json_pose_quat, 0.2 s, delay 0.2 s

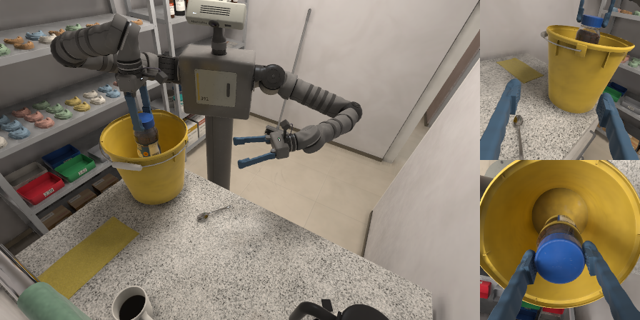R 448 -178 310, 0 0 -100, 100 1 0, 63. L 452 142 224, 23 -96 -17, -97 -24 0, 108. Camera 1083 171 746, -75 -3 -66, -10 99 6
{"right": {"position": [0.448, -0.178, 0.310], "rotation": [0.001, 0.704, 0.710, 0.001], "gripper": 0.063}, "left": {"position": [0.452, 0.142, 0.224], "rotation": [0.397, 0.603, -0.473, 0.506], "gripper": 0.108}}

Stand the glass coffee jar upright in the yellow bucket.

{"right": {"position": [0.446, -0.179, 0.194], "rotation": [0.002, 0.711, 0.703, 0.001], "gripper": 0.050}, "left": {"position": [0.452, 0.141, 0.224]}}
